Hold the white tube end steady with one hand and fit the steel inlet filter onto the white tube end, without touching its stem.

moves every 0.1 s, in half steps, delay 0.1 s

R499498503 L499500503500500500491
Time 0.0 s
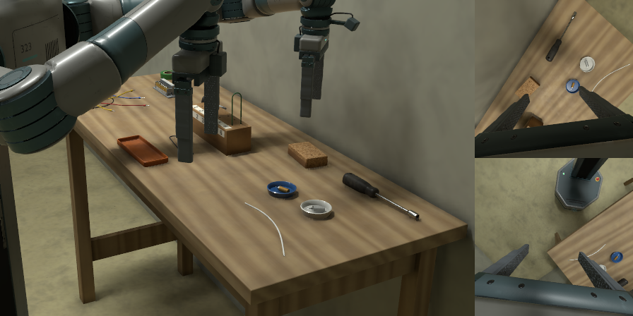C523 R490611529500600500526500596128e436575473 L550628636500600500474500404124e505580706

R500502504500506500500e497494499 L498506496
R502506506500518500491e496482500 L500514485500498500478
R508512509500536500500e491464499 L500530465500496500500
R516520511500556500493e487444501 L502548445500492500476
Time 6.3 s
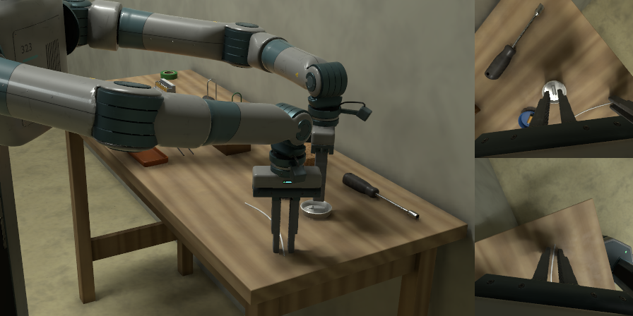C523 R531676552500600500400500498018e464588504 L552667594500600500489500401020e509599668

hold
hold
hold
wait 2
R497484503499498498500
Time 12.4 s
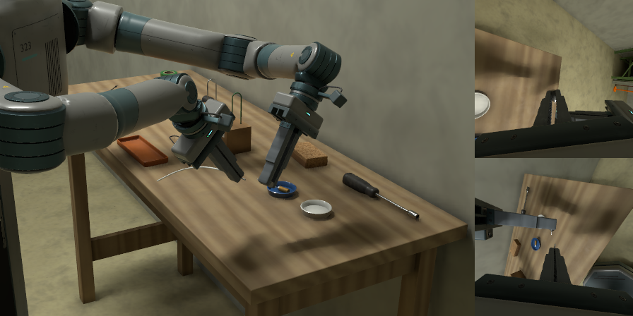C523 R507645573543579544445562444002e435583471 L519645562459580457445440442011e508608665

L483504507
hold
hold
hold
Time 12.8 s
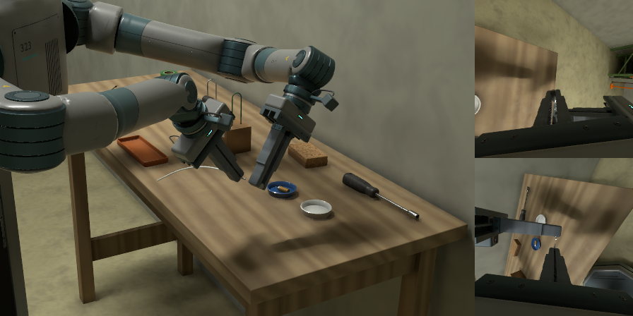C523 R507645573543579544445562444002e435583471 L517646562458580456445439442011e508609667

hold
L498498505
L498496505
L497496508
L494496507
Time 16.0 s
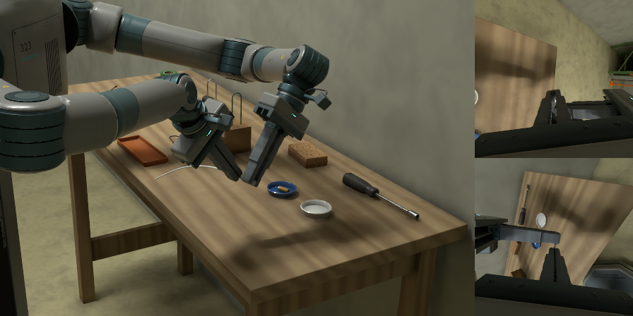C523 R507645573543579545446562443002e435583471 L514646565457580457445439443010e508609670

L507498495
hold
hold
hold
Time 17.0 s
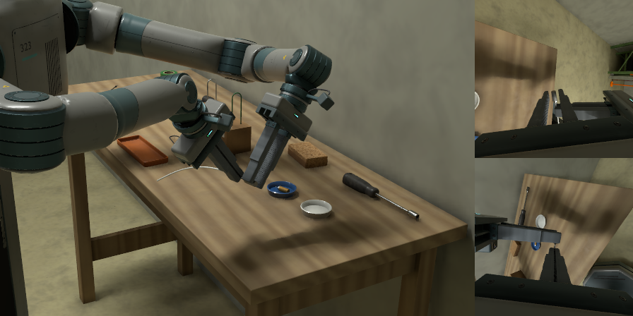C523 R507645573543579544445562444002e435583471 L515646564457580458444440443024e508609669

R501500502498500501500 L512474517
R509504496496508506500 L521454533
R520512487490518511500 L526440550
R539524474482536523500 L526432570
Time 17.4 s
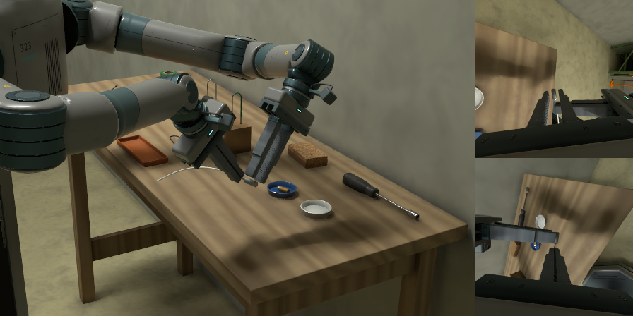C523 R508646572543580543443560444002e436582473 L517641567457580458444440443024e508606671

R556534463474550535500e576466570 L521432585
R567544454470562546500e591466589 L514436594
R572548449469568550500e594472601 L512442593
R569556448475570554500e592492608 L507456577501500502500
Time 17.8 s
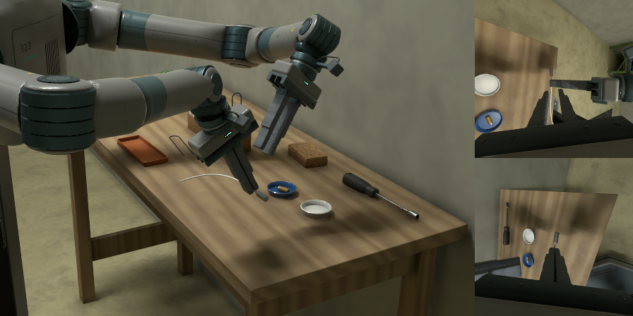C523 R519653564530594516415534461002e450577486 L521629583457580457444440443024e509601682

R566564452480568554500 L502468556
R553576462487558547500 L500482530
R538584473492544536500
R522582484496528521500 L499496507
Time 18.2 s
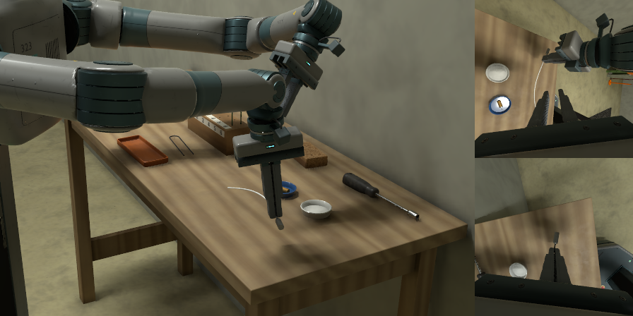C523 R529663558506600502401507489002e463581502 L522625590457580457445439443024e509599687

R510568493
R504544498
R499524503
R499510503
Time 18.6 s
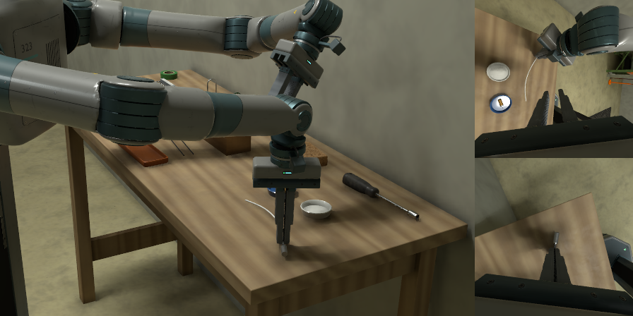C523 R531675556500600500400500498002e465587506 L522625590457580458445440443024e509599688

hold
hold
hold
R499500503500500500522
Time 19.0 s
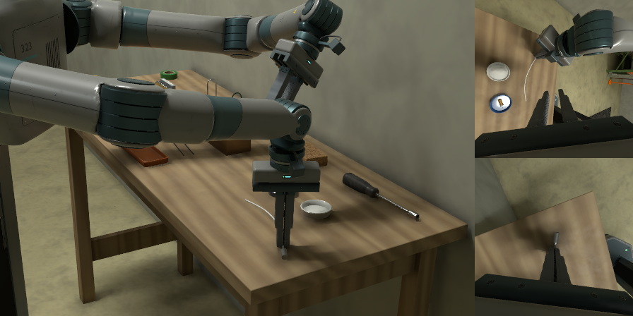C523 R531675556500600500400500498002e465587506 L522625590457580458445439443024e509599687

hold
hold
hold
R498492501
R498480501
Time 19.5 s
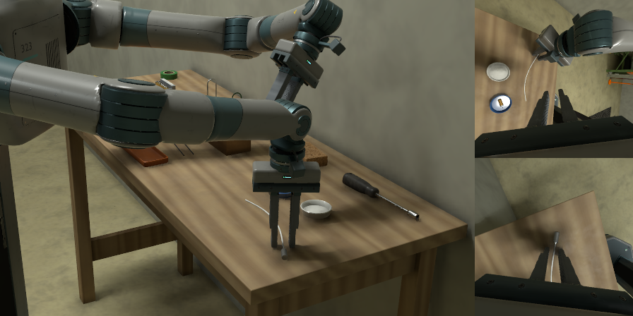C523 R531675556500600500400500498024e465588506 L522625590457580458445439443024e509599687

R498458501
R499434503
R499414503
R497406503
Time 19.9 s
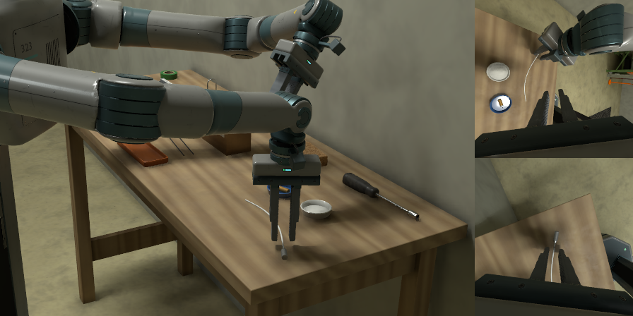C523 R531666556500600500400500498024e464582505 L522625590457580458445439443024e509599687

R499414503
R498432501
R499456503
R499476503
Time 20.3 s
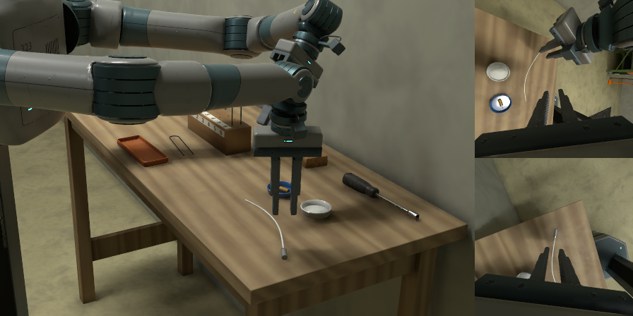C523 R531654556500600501400500498024e464576505 L522625590457580458445439443024e509599687

hold
hold
hold
hold
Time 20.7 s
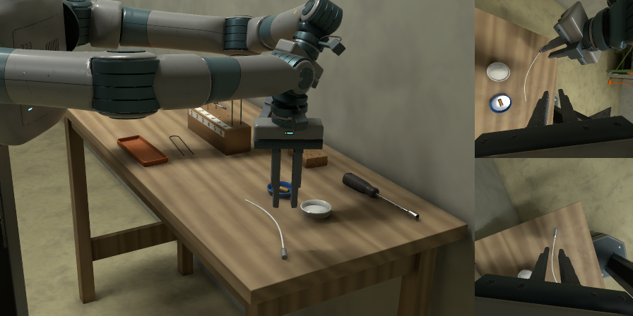C523 R531653556500600500400500498024e464575505 L522625590457580458445439443024e509599687

hold
hold
hold
hold
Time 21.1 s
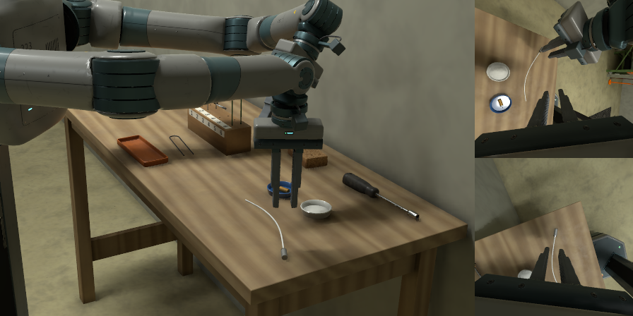C523 R531653556500600500400500498024e464575505 L522625590457580458445439443024e509599687

hold
hold
hold
hold
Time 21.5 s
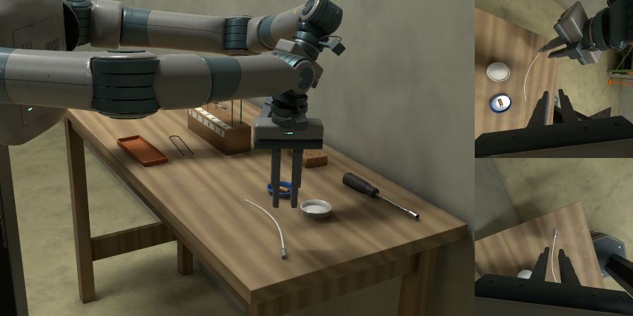C523 R531653556500600500400500498024e464575505 L522625590457580458445439443024e509599687

done
